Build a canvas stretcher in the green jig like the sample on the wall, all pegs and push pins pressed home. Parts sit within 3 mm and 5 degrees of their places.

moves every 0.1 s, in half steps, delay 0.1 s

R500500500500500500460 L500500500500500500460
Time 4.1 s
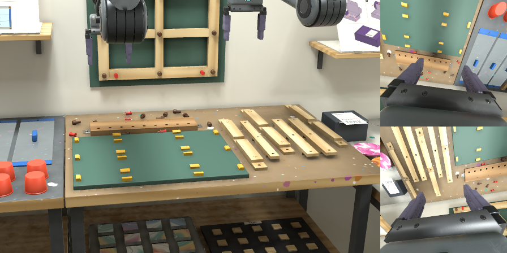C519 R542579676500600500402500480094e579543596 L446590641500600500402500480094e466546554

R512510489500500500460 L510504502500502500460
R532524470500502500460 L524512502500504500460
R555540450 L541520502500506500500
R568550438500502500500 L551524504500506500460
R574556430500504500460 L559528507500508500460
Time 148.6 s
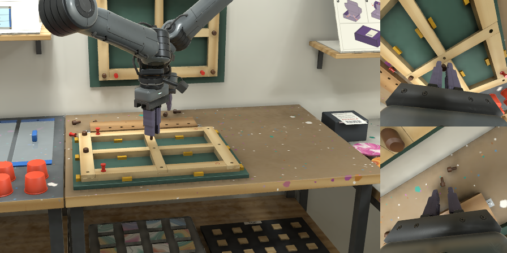C519 R482641701507590543599500485024e544530683 L477633618500600500448500415014e439541550

L510524493495500491500
L504520496499500496500
L501516499
L500514500
L499508501
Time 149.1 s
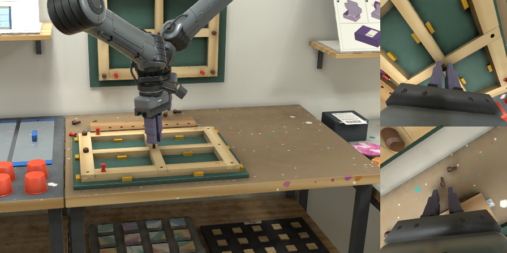C519 R482641701507590543599500485024e544530683 L479639616506600496448500415014e443540550

hold
hold
L499506501
L499512501
L500514500
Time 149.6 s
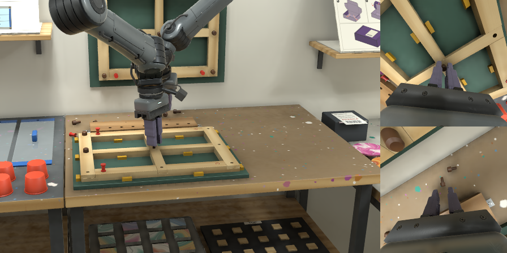C519 R482641701507590543599500485024e544530683 L479640616506600496448500415014e444540550

L500514500500500500513
hold
L500508500
hold
hold
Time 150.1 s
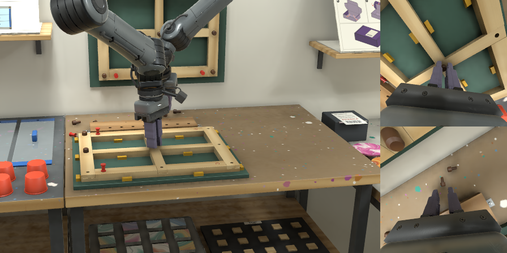C519 R482641701507590543599500485024e544530683 L479642616506600496448500415014e444540551

hold
L499498501
L499482501504500507500
L498468504507500513500
L507476516505500509500
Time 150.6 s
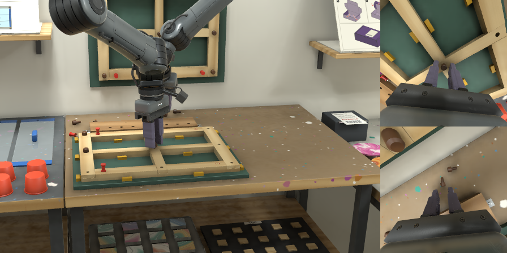C519 R482641701507590543599500485024e544530683 L478640617503600498448500415027e444540551

L514494526
L512510522
L506520506
L500524497
L500528497
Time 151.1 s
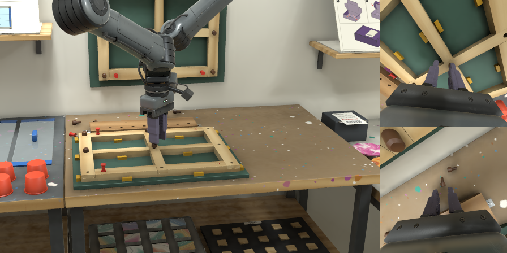C519 R482641701507590543599500485024e544530683 L480640621500600500448500415027e444541555

L502524496
hold
hold
R505516514500498500500 L500500497e489502491
R506532530 L500476497
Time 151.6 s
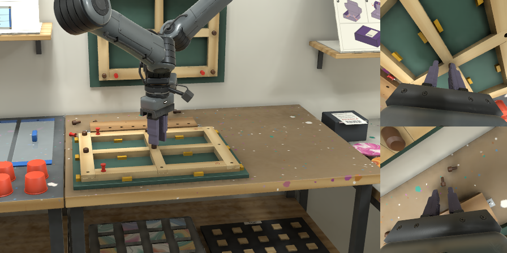C519 R482642701506590543599500485024e544530683 L480641621500600498448498415027e445541556

R502536528500498500500 L501456499
R501530518500498500497 L501452499
R503518509 L500470500
hold
hold
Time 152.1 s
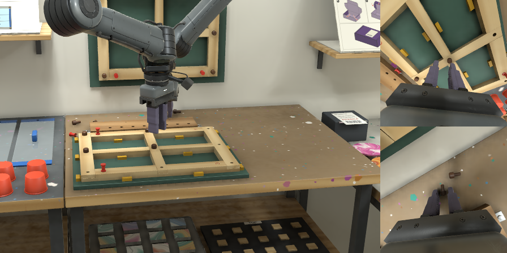C519 R483649707506590543599500487024e539531682 L480632621501600500448500415027e440542554

L501500499
R500502500500500500497
hold
R499500499500500500497
hold
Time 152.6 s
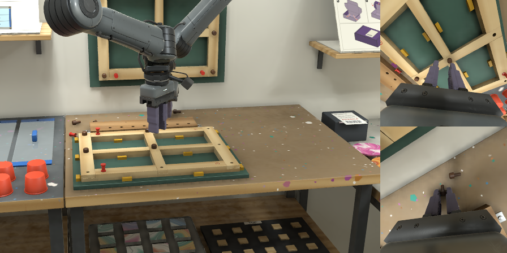C519 R483649707506590543599500487015e539531682 L480632620501600500448500415027e440541553

R501500499500500500497
hold
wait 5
L501500499
hold
hold
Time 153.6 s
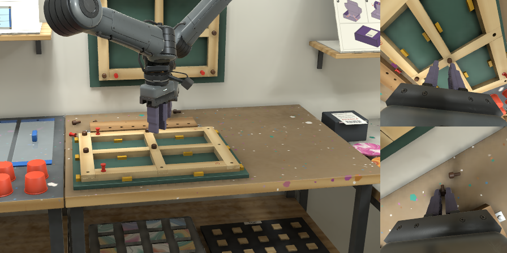C519 R483649707506590543599500487014e539531682 L481632620501600500448500415027e440541553

hold
R497478489
R492456477500504500500
R478460471499522499500
R457476466497542500500
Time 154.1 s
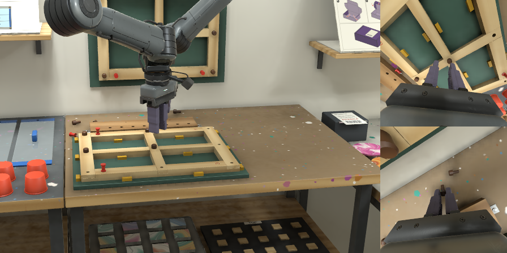C519 R482643704507590543599500484014e542530683 L481632620501600500448500415027e440541553

R439492465499556501500
R441508470501560499500
R460522478501544499500
R479528487501522499500
R497530497501508499500
